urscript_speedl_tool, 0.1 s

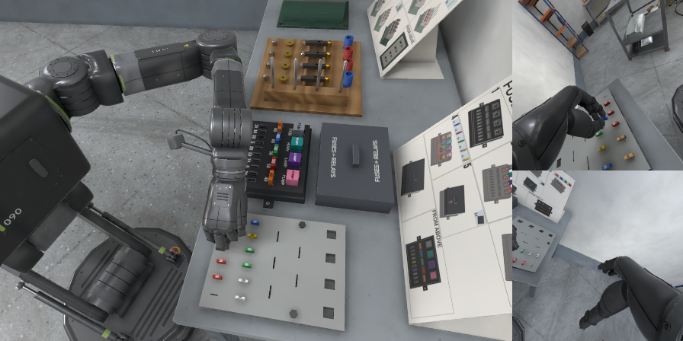R -283 334 27, 0 100 0, 90 0 -43, 96, tips 15 -12 123, 21 106 124, 4 106 125, -13 107 122, -28 104 102. L -102 586 271, 0 100 -8, 17 8 98, 0, tips 15 -39 124, 24 -54 125, 6 -54 125, -10 -40 58, -21 -40 53. Base. Camera 655, -5 81 59, 100 6 0

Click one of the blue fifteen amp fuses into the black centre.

speedl(in_tool([0.000, 0.000, 0.000, 0.00, 0.00, 0.00]), a=5) # right
rq_move(0) # right
set_thumb([0.000, 0.000, 0.000]) # right
set_index([0.000, 0.000, 0.000]) # right
set_middle([0.000, 0.000, 0.000]) # right
set_ring([0.000, 0.000, 0.000]) # right
set_little([0.000, 0.000, 0.000]) # right
speedl(in_tool([-0.014, 0.227, -0.014, 0.00, 0.00, 0.00]), a=5) # left
rq_move(254) # left
set_thumb([0.000, 0.000, 0.000]) # left
set_index([-0.010, 0.014, -0.007]) # left
set_middle([0.000, 0.000, 0.000]) # left
set_ring([0.000, 0.000, 0.000]) # left
set_little([0.000, 0.000, 0.000]) # left
set_base([0.000, 0.000, 0.00])
